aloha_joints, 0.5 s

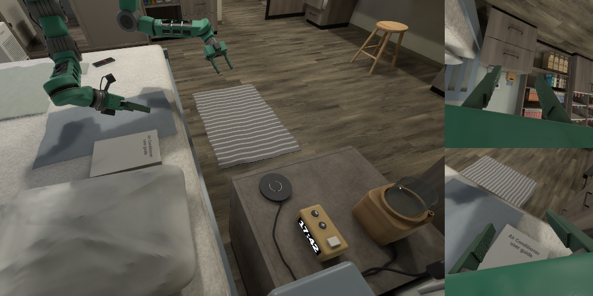R joints 7 -23 51 70 100 -133 112, 405 -105 185, -7 76 -64, 88 35 32, 104. L joints 54 -56 26 118 72 -73 126, 314 380 166, 83 -4 -56, 9 99 5, 67. Torso joints 132. Base. Camera 1144 -222 681, -56 39 -73, 58 82 -1
[0.934, -0.984, 0.462, 2.066, 1.252, -1.274, 2.197, 0.64, 0.125, -0.394, 0.893, 1.214, 1.737, -2.314, 1.959, 1.00, 0.132, 0.000, 0.000, 0.000]

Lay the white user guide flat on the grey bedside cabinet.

[0.513, -1.042, 0.404, 2.177, 0.934, -0.970, 1.835, 0.00, 0.242, -0.485, 0.969, 1.244, 1.746, -2.399, 2.079, 1.00, 0.133, 0.000, 0.000, 0.000]
